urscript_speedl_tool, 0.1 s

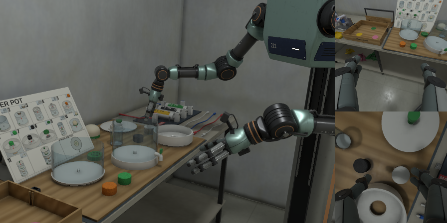R -75 489 1660, -26 97 3, 9 0 100, 86, tips 0 -52 146, 12 51 147, -12 51 147. L 108 365 874, -81 55 22, 27 2 96, 126, tips 0 75 145, 12 -74 147, -12 -74 147. Base. Camera 597, 1 27 96, 100 -5 0

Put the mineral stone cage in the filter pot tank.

speedl(in_tool([-0.026, 0.072, 0.028, -0.11, 0.00, 0.38]), a=5) # right
rq_move(80) # right
set_thumb([0.000, 0.000, 0.000]) # right
set_index([0.000, 0.000, 0.000]) # right
set_middle([0.000, 0.000, 0.000]) # right
speedl(in_tool([0.000, 0.000, 0.000, 0.00, 0.00, 0.00]), a=5) # left
rq_move(0) # left
set_thumb([0.000, 0.000, 0.000]) # left
set_index([0.000, 0.000, 0.000]) # left
set_middle([0.000, 0.000, 0.000]) # left
set_base([0.000, 0.000, 0.00])
